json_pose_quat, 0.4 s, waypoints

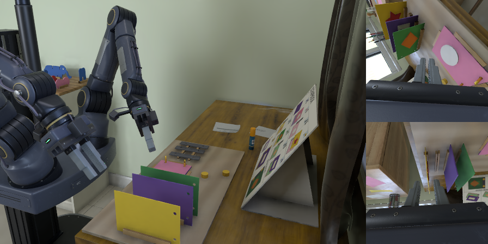R 438 -312 162, 64 0 -77, 1 100 1, 26. L 447 -54 108, 56 -59 -58, -15 61 -78, 6. Base. Camera 838 -817 510, -33 88 -35, 93 36 1
{"right": {"position": [0.438, -0.312, 0.162], "rotation": [0.339, 0.004, 0.941, 0.001], "gripper": 0.026}, "left": {"position": [0.447, -0.054, 0.108], "rotation": [0.236, -0.196, 0.866, -0.394], "gripper": 0.006}, "base": [0.000, 0.000, 0.000]}

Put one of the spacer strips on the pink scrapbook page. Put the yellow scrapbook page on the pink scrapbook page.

{"right": {"position": [0.439, -0.312, 0.162]}, "left": {"position": [0.471, 0.012, 0.103], "rotation": [0.164, -0.101, 0.954, -0.228], "gripper": 0.008}}
